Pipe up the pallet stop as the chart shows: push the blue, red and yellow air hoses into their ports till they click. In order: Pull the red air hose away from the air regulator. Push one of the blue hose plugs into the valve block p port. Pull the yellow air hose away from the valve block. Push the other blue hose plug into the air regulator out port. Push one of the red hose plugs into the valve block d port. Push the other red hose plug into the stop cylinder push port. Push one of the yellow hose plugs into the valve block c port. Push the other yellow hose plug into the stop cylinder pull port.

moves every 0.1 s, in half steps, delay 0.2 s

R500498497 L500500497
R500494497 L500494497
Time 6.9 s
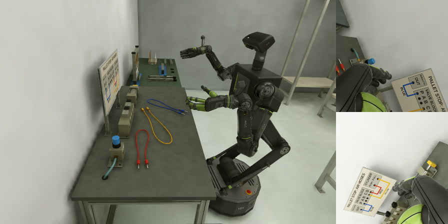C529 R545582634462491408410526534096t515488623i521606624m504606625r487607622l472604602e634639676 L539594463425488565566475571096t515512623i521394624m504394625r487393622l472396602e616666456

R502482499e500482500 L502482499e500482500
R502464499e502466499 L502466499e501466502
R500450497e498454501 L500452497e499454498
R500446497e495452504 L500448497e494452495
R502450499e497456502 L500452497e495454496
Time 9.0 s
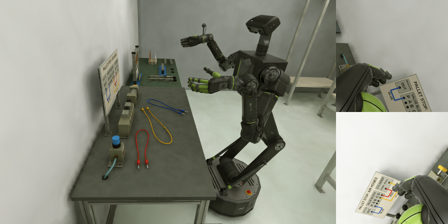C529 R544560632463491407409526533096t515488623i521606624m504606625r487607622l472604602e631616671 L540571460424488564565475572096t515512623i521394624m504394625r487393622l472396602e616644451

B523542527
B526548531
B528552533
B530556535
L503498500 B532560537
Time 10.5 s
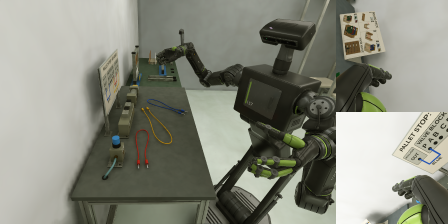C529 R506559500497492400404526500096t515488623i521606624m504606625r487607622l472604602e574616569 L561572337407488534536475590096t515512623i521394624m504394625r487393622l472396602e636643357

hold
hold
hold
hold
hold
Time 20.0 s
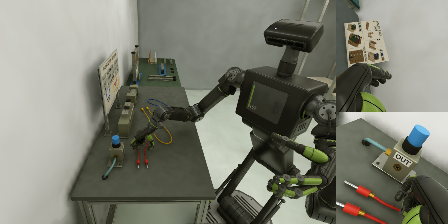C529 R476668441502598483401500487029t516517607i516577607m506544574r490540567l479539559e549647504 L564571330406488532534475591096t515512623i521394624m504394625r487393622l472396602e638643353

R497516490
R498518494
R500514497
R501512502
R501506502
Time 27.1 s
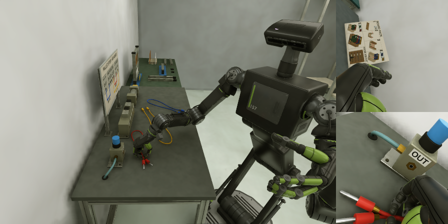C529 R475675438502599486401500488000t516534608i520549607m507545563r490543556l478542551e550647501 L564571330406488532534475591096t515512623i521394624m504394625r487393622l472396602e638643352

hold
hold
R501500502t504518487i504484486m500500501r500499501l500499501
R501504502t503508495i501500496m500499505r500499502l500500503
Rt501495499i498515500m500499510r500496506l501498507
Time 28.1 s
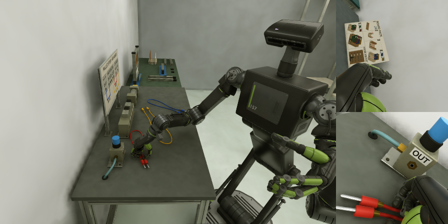C529 R475675438502599486401500488016t517526607i517569608m506544572r490540562l478540556e550648501 L564571330406488532534475591096t515512623i521394624m504394625r487393622l472396602e638643352

R501500502t500500499r500500502
Rt500501500i500499500r500500502l501499501
Ri500499500
hold
Ri500499500
R501500502
R501502502
R501504502
hold
R502506503
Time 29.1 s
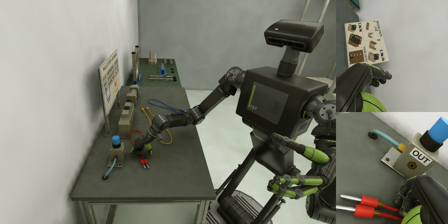C529 R475676438501599486401500488016t517525606i517568607m506544574r490540566l479539559e550648501 L564571330406488532534475591096t515512623i521394624m504394625r487393622l472396602e638643352

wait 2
R510504503t500505500i500495500
R517502502
R528502503i500496501
R539502505i500497501
R552502505502502499500t500501501
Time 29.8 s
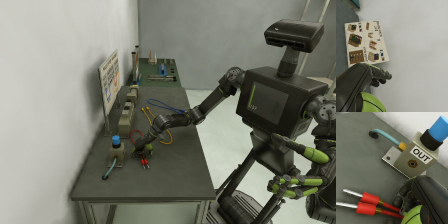C529 R478676438501599486401500488009t517530606i518565607m506543574r490540566l479539559e552649502 L564571330406488532534475591096t515512623i521394624m504394625r487393622l472396602e638643353

R562502505502504499500t500501500
R569502504500506500500t501506497i502492497m500500498r500500499l500500499
R574502503500508500500t502513493i503485492m501500497r500500497l500500497
R575502502500510497500t501509496i502489495l501500497
R574498498500510497500t500504499i500495499m500500497r500500497
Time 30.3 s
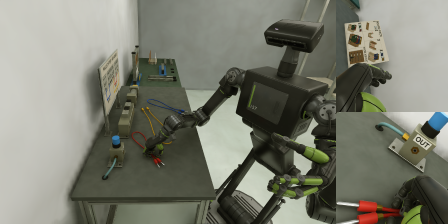C529 R494676439500599486400499493002t518534605i519558606m506543573r490540565l479539558e562654507 L564571330406488532534475591096t515512623i521394624m504394625r487393622l472396602e638643353

R573498496500510500500t499502500i500498501m500500497r500500497l501501498
R573498493500510500500t499501500i500499501m500500497l500500498
R574498491502510499500m500500497r500500497l500500498
R571500490502510499500m500500497r500501498l500501498
R567500488500510500500t500501500m500501499l500501499
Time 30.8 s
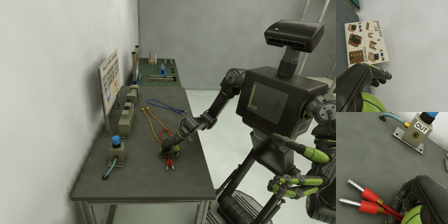C529 R513676438500599486400500503001t518535606i519558607m507544568r490540561l479539555e574659506 L564571330406488532534475591096t515512623i521394624m504394625r487393622l472396602e638643353

R563500486500508500500i500499500m500500501r500501501l500500501e530508489
R551500488m500500503
R539500492500502500500t500501500r500500503l500499502
R529500495500502500500t501500500i500499500m500500503l500500502
R519500495r500500502l500500502
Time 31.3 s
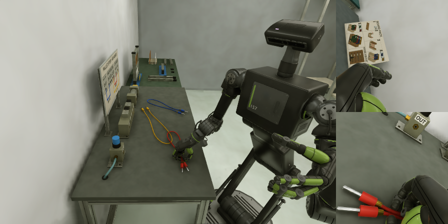C529 R528676435499599486400500509001t517534606i519558607m507544569r490541561l479540555e582661504 L564571330406488532534475591096t515512623i521394624m504394625r487393622l472396602e638643353

Rm500500502r500500502
Rl501500501
Rm500500501l501500501
Rm500500501
Rt500500501i500500501
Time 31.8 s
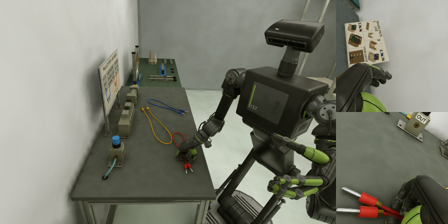C529 R531676434499599487400500510001t517534606i519558607m507543571r491541564l479540558e583661503 L564571330406488532534475591096t515512623i521394624m504394625r487393622l472396602e638643353

R501498502t500494507i498505507m500500501r499500501l500500501
Rt501482515i497520516m500500502r499500502
R502498503t498474517i496531517l500500502
R502504503t497469514i497531513r500500501
R501514504t496469507i498531506l500499501
R499518506t499471502i499530500
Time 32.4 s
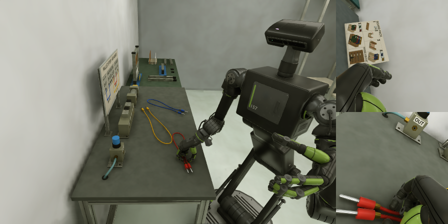C529 R531672434497599485400499510017t518524620i516568622m507543574r490541566l479540559e582661502 L565571330406487532534475591096t515512623i521394624m504394625r487393622l472396602e638643353

R502508503t499470500i500515499
R505492504t496471497i500499500
R495462514t496483496i500491501
R482432529498498501500t499514502i501483503m500500499r500500499l501500499
R464426551496490501500t501540502i502469500m500500497r500500497l501500497e454486518
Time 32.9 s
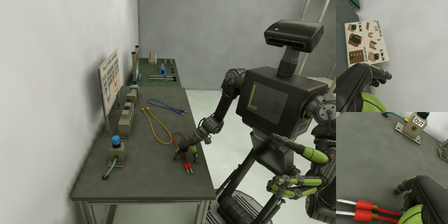C529 R530670435500599487400501510065t515490623i515597625m507543574r490541566l478539560e580661500 L563572330406488532534475591096t515512623i521394624m504394625r487393622l472396602e638643353

R442430568493482501500t501511502i500499500m500500501r500500501l500501500e448480543
R426450578490472497500t500499499i499509498r500500501l500500501
R416466581488468497500i499517499
R410480580486466498500t500495499
R406488578486466498500
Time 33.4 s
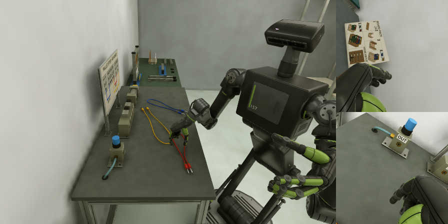C529 R516654450503598481400501493045t515505625i515588626m507543574r490540566l479539559e569656512 L564571330406488532534475591096t515512623i521394624m504394625r487393622l472396602e638643353

R409494578486466495500
R410496583486466495500
R419496591486466495500
R434498597486466495500
R451498607486466495500e471462535
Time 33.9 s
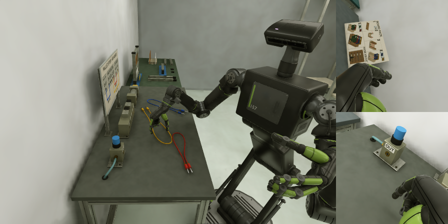C529 R491651472513595472408501461049t515503624i515591625m507543575r490540566l479539560e560646528 L564571330406488532534475591096t515512623i521394624m504394625r487393622l472396602e638643353

R472500613488466494500
R503502614489470493500
R529502612492474493500
R548504610494478495500
R555506607495480496500e532472554
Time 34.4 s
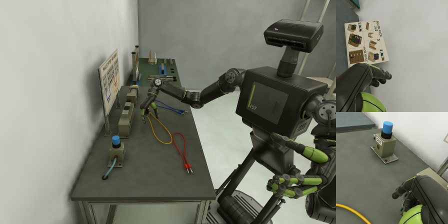C529 R483652502527591468424500436049t515503624i515591625m507543575r490540566l479539560e557636539 L563571330406488532534475591096t515512623i521394624m504394625r487393622l472396602e638643352

R560508603496482495500e539460566
R561508602498482494500e540452568
R566508601496484495500e541452562
R569508596496486495500e544448557
R570508593498488494500e542448548
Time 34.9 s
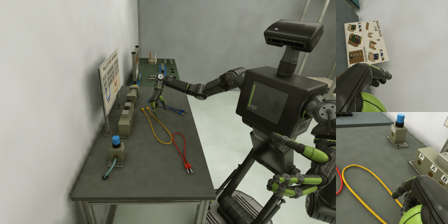C529 R499655531536588470436500423049t515503624i515591625m507543575r490540566l479539560e567626556 L564571330406488532534475591096t515512623i521394624m504394625r487393622l472396602e638644352

R567510590499490496500e535452539
R557512583499494498500e526458530
R544510572499496498500e510466520
R527508555
R511506534502498499500
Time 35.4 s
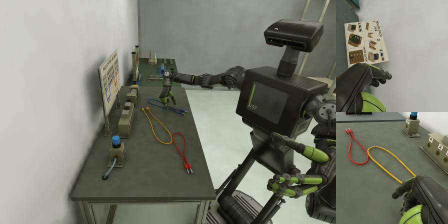C529 R515658556540587471443499418049t515503624i515591625m507543575r490540566l479539560e576614566 L564571330406488532534475591096t515512623i521394624m504394625r487393622l472396602e638643353

R504504515
hold
R502498499
hold
hold
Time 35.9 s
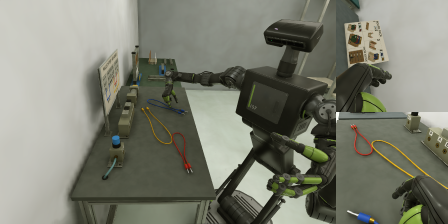C529 R518660563541587472444500417049t515503624i515591625m507543575r490540566l479539560e574613566 L564571330406488532534475591096t515512623i521394624m504394625r487393622l472396602e638643353

R505500494500500503500
R510500487501500507500
R515502481501500514500
R519504475501502524500
R524506469501502530500
R527506466500502533500
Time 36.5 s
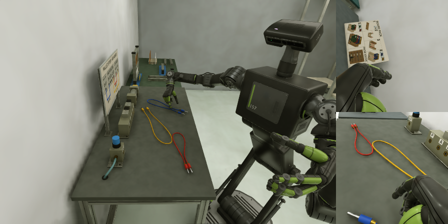C529 R519661560534590473444496417049t515503624i515591625m507543575r490540566l479539560e583618566 L564571330406488532534475591096t515512623i521394624m504394625r487393622l472396602e638643353

R527510463500502526500
R524516466501500514500
R516524478
R508528491498500501500
R507526502
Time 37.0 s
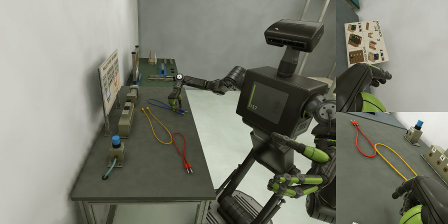C529 R525664551513596474445485418049t515503624i515591625m507543575r490540566l479539560e598627562 L564571330406488532534475591096t515512623i521394624m504394625r487393622l472396602e638643353

R511520511
R512512516
R514504517
R511500511
R508500507
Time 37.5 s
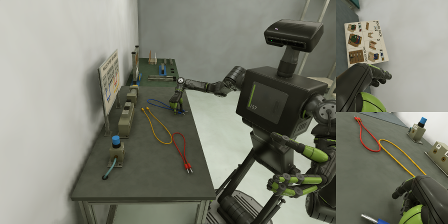C529 R527670554513595473445484418049t515503624i515591625m507543575r490540566l479539560e600628561 L564571330406488532534475591096t515512623i521394624m504394625r487393622l472396602e638643353

R505500504
hold
hold
hold
R500500500502500499500t500503496i500492490
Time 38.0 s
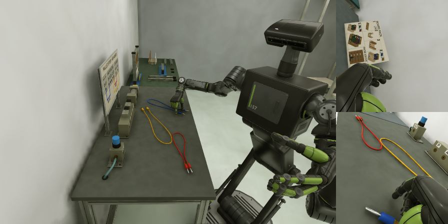C529 R529670555513595473445485418048t515504624i515591625m507543575r490540566l479539560e600628561 L564571330406488532534475591096t515512623i521394624m504394625r487393622l472396602e638643353

R499502498504500495500t501510489i500488483
R497502500507498492500t500511483i501489483
R496500501508498491500t500510486i501491491
R496502498510498490500t501509491i502490497
R499502498511498489500t501509497i501495500e487482513
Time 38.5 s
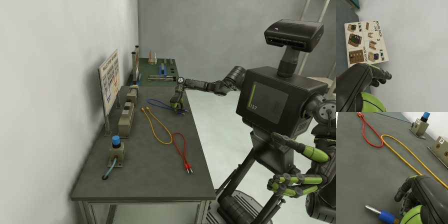C529 R528671556518596477445491417029t516516609i516577608m507543575r490540566l479539560e598626562 L564571330406488532534475591096t515512623i521394624m504394625r487393622l472396602e638643353

R497500500508498491500t501505499i501495500
R499500498505500494500i500496500
R499502498
R502506499i500498500
R502512499t500503500
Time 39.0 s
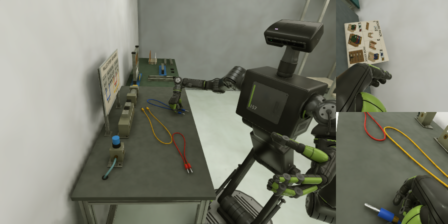C529 R528672556526595484445500416017t517523606i517567608m507543575r490540566l479539560e596624564 L564571330406488532534475591096t515512623i521394624m504394625r487393622l472396602e638643352

R502516499t500501500i501498500m500500499
R502518499t500505499i501494498m500500497r500500498l500501498
R502520499t500501499i500498499m499500500r500499500l500501500
R502516499t500502500i499502500m500500501r500500501
R502510499t500500501l501500501
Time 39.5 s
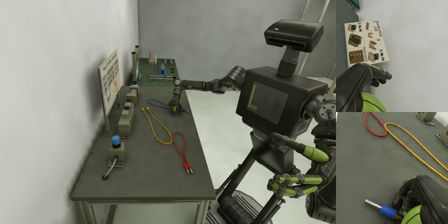C529 R528677556526595483445500416011t517527605i518563606m506543573r490540565l478539559e595625563 L564571330406488532534475591096t515512623i521394624m504394625r487393622l472396602e638643352

R502510499i499505502
Rt500499502i499505503
Ri499506503
Rt500499503
Rt499499503i498506504
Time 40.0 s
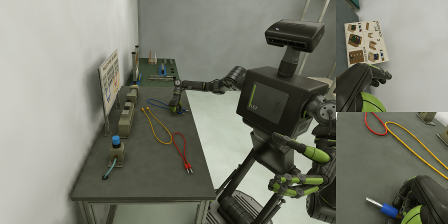C529 R528677556525595484445500416011t518527605i518564606m507543574r490540566l479540560e595625563 L564571330406488532534475591096t515512623i521394624m504394625r487393622l472396602e638643353

Ri499506504
Ri499506503
R502508499t499505501i500497502
R502500499t500505500i500496501
R502496499
Ri501495500
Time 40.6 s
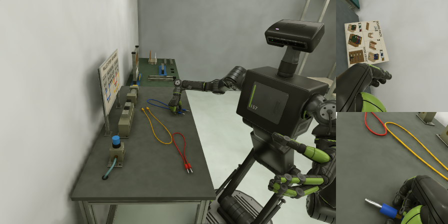C529 R528677556525595484445500416011t518529607i517566608m507543574r490540566l479540560e595625563 L564571330406488532534475591096t515512623i521394624m504394625r487393622l472396602e638644353

Rt500501500i501495500
Rt500499500i501495500
Rt500498500i500499500
Rt501507496i501493496m500500498r500500498l500500499
Rt502516491i503486490m500500497r500500497l500500497
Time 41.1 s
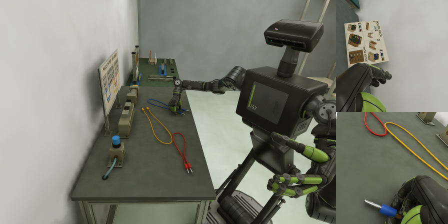C529 R528676556526595483445500416005t518531607i519559608m507543574r490540566l479540560e595625563 L564571330406488532534475591096t515512623i521394624m504394625r487393622l472396602e638643352

Rt503523487i504481486m500500497
Rt502520488m500500497r500500497
Rt502521489i504480488m500500497r500500497l501500498
Rt502517491i504483490m500500497l501501498
Rt501513494i502486493m500500497r500500497l501501498
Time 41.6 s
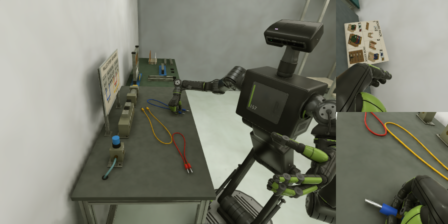C529 R528677556526595483445500416001t518535605i519558606m507543571r490540563l479540557e595625563 L564571330406488532534475591096t515512623i521394624m504394625r487393622l472396602e638643352

Rt501508496i502490495m500500497r500500497l500500498
R500496497m500500497l500500498
Rm500500497r500501497l500500498
hold
Rt502509495m500501498l500501498
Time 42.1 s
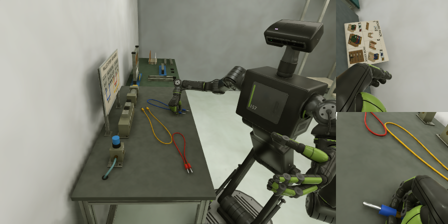C529 R528676556526595483445500416001t517534606i520558608m507544566r490540559l479540553e595625563 L564571330406488532534475591096t515512623i521394624m504394625r487393622l472396602e638643352

hold
Rt502508496i501492496r500501499
R500502497t500503499i500497499l500500501
R500504497t499499500i500501500m500499501r500500501l500499501
R502502499t499497501i500503500r500499501
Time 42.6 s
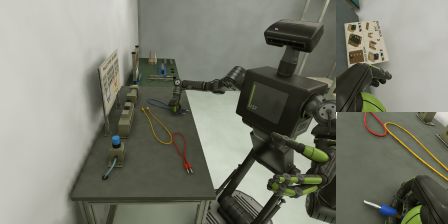C529 R528676556526595483445500416002t518534606i519558608m507545563r490541557l478541551e595625563 L564571330406488532534475591096t515512623i521394624m504394625r487393622l472396602e638643352

Rt499495501i500505500
R502502499t500493500i499508500m500500504r500499502l501499502
Rt499493500i498508500m500500506r500498503l501498503
Rt499494500m500500506r500500506l501499505
Ri498504501m499500506
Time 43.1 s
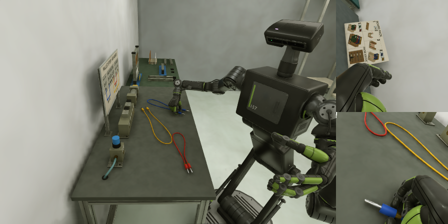C529 R528677556526595483445500416010t518529606i519564607m507543566r491540558l479540553e595625563 L564571330406488532534475591096t515512623i521394624m504394625r487393622l472396602e638643353

Rt500501500i499499500r499501505l500500504
R502498499t501510498i501491497m500500501r499500501l500500501
R500496500t502519493i503483492m500500497r500501498l500501498
R500494500t502523490i504480489r500500497l501500497
Rt502516493i503486493m500500497r500500497l501501497
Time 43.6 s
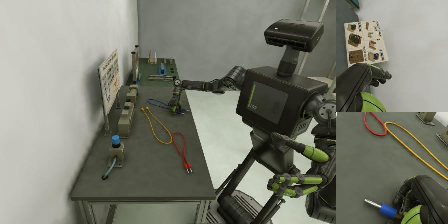C529 R528677556526595483445500416008t517530605i518563606m506543573r490540565l479539558e595625563 L564571330406488532534475591096t515512623i521394624m504394625r487393622l472396602e638643352

Rt501511496i502489496m500500497r500500497l501501498
Rt500506497i501492497m500500497l500500498
Rt500503498i501494497m500500497r500501497l500500498
Rm500500497l500500498
Rt501508497i502491496m500500497r500501497l500501498
